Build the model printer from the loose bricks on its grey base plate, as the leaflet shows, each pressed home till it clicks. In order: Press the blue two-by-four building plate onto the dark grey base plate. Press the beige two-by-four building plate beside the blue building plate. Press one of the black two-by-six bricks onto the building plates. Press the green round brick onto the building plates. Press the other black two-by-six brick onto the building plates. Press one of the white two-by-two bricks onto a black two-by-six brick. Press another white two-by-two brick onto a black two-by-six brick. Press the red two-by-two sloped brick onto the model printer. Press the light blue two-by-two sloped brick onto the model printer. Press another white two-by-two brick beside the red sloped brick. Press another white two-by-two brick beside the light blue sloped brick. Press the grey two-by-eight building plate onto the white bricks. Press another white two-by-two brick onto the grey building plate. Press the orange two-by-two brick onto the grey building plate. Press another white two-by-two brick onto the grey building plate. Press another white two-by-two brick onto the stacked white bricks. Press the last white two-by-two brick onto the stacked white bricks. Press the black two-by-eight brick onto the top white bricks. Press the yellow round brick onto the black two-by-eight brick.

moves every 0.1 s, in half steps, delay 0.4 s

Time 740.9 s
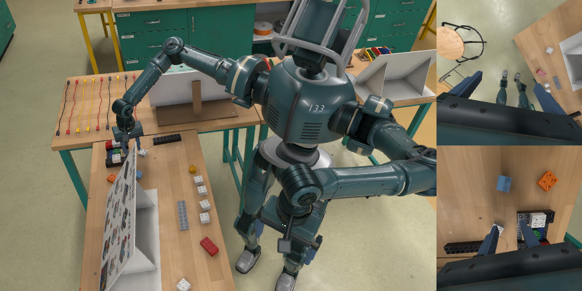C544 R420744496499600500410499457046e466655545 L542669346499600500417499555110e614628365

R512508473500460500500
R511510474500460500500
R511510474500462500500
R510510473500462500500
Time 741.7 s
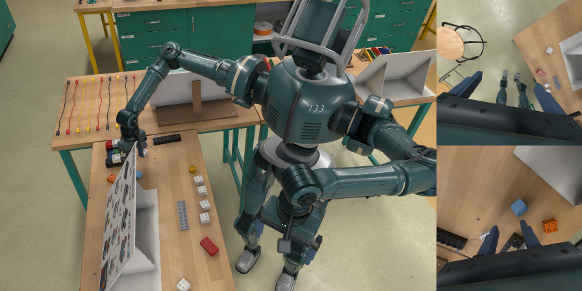C544 R426748485500600500448500414046e463659541 L542669346499600500417499555110e614628365

R497512480500468500500
R496510485500476500500
hold
hold
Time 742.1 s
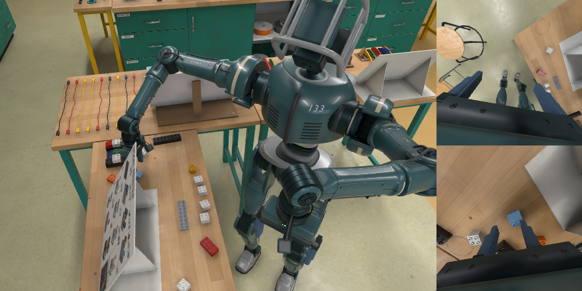C544 R427751479500600500479500402046e461662537 L542669346499600500417499555110e614628365

R500500500500500500500
hold
R499508498
R497522500500498500500
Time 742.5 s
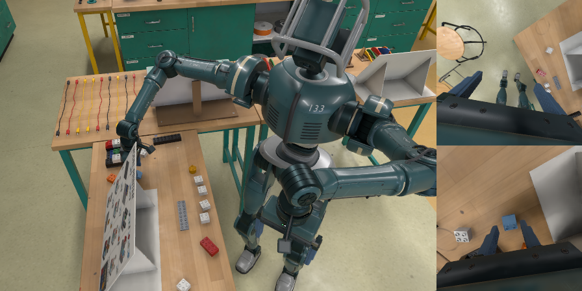C544 R426752476500600500492500400046e460664535 L542669346499600500417499555110e614628365

R497530500
R497528500
R500520500
R500512500
hold
